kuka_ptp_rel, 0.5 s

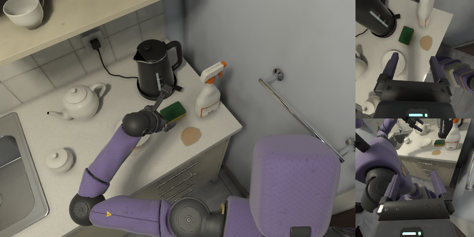R joints 30 46 51 131 -36 103 14, 163 -189 358, 15 94 -29, 94 -23 -24, 68. L joints 107 104 -85 127 -88 67 -7, 317 306 246, 63 -17 -76, -46 -86 -20, 68. Torso joints 445. Camera -55 146 925, 48 15 -87, 23 -97 -4

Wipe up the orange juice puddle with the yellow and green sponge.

R: PTP_REL {A1 -0.05, A2 0.01, A3 0.50, A4 0.14, A5 0.40, A6 0.08, A7 0.30}
L: PTP_REL {A1 -11.22, A2 -21.29, A3 -8.35, A4 -20.95, A5 -5.04, A6 -5.75, A7 -11.00}
